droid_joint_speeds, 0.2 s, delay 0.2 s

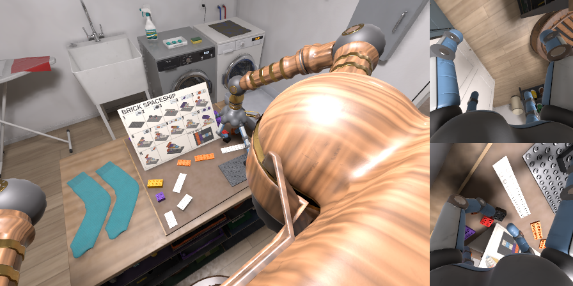R joints 87 99 -125 100 97 -53 -65, 484 -662 924, 0 5 -100, 31 95 5, 43, tips 0 -31 163, 146 0 158, 0 31 163, -146 0 157. L joints -28 77 88 116 -79 -98 4, 555 475 1067, 0 0 -100, 0 -100 0, 195, tips 0 110 179, 110 0 179, 0 -110 179, -110 0 179. Torso joints 426. Base. Head -50 48. Camera 88 -64 1668, 43 -50 -75, -76 -65 0

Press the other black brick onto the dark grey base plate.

[-0.01, -0.01, 0.00, -0.01, 0.00, -0.01, 0.01, 0.78, 0.000, 0.000, 0.000, 0.000, 0.000, 0.000, 0.000, 0.000, 0.000, 0.000, 0.000, 0.000, 0.00, 0.00, 0.00, -0.01, 0.00, 0.00, 0.01, 0.00, 0.000, 0.000, 0.000, 0.000, 0.000, 0.000, 0.000, 0.000, 0.000, 0.000, 0.000, 0.000, 0.000, 0.000, 0.000, 0.00, 0.00, 0.00]
